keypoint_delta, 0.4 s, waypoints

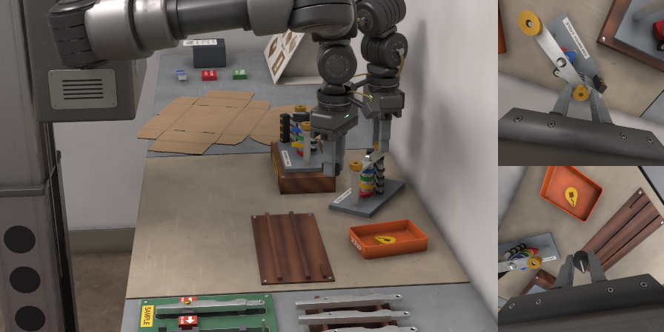R 152 593 1480, 0 100 0, -53 0 -85, 26. L 270 617 1672, 0 100 0, -21 0 98, 33. Base. Camera 730, -1 37 93, 100 2 0

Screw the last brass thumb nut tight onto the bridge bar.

R499501500488499479516499522 L500500501488500495512500504 B500500500
